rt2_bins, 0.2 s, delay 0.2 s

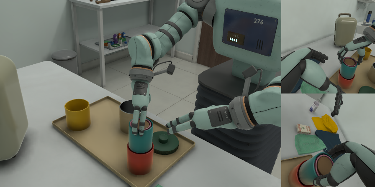R 587 0 159, -1 -1 -100, 77 64 -1, 58, tips 13 5 105, 18 76 106, 3 76 105. L 564 136 227, -24 -67 -70, -94 34 0, 81, tips 13 10 103, 18 -89 104, 3 -90 105. Base. Camera 974 423 573, -58 -65 -49, -75 66 3

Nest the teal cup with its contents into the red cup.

0 128 128 107 128 128 128 119 128 128 128 128 128 128 128 128 128 128 128 128 128 128 128 0 128 128 128 128 128 128 128 128 128 128 128 128
